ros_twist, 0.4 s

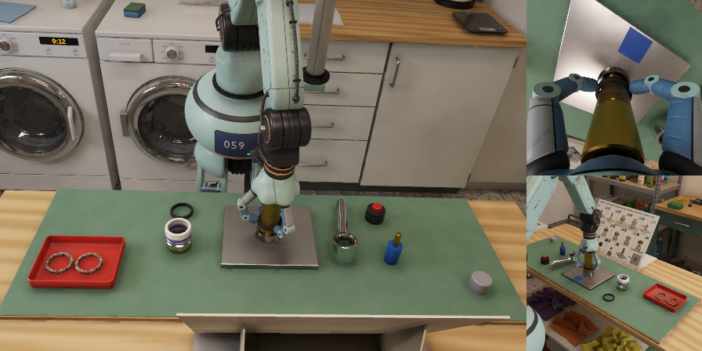R 435 65 60, -9 -5 -100, 4 100 -5, 48, tips 0 -33 136, 27 15 132, -27 15 132. Base. Camera 1175 -7 764, -79 5 -62, 3 100 5

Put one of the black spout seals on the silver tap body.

twist: {linear: {x: 0.000, y: 0.000, z: -0.006}, angular: {x: 0.00, y: 0.00, z: 0.00}}
gripper: {position: 0.033}
thumb: {thumb_x: 0.000, thumb_y: -0.011, thumb_z: 0.008}
index: {index_x: 0.006, index_y: 0.004, index_z: 0.010}
middle: {middle_x: -0.006, middle_y: 0.005, middle_z: 0.008}
cmd_vel: {linear: {x: 0.000, y: 0.000}, angular: {z: 0.000}}
